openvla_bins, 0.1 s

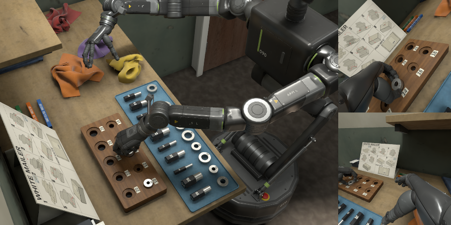R -254 -198 1545, 20 95 23, -82 30 -48, 96, tips 15 -12 123, 21 106 124, 4 106 125, -13 107 122, -28 104 102. L -145 133 1424, -5 65 76, 98 -10 15, 27, tips 15 -24 124, 24 -67 125, 5 -67 125, -10 -42 56, -22 -42 51. Base. Camera 1227, 3 -65 -76

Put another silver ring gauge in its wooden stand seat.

128 128 128 128 128 128 255 128 128 128 128 128 128 128 128 128 128 128 128 128 128 128 128 129 129 128 128 128 33 128 128 128 128 128 128 128 128 128 128 128 128 128 128 128 128 128 128
